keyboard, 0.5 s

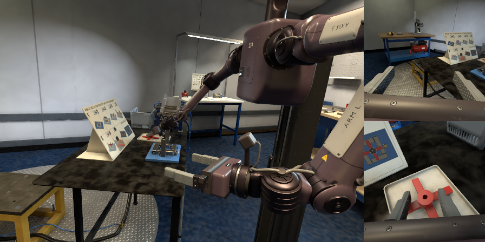R -186 433 1353, -69 58 43, 53 0 85, 50. L 22 213 449, -84 7 53, 54 4 84, 110. Base. Camera 462, 2 23 97, 100 -7 0

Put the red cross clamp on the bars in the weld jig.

R> r2 x50
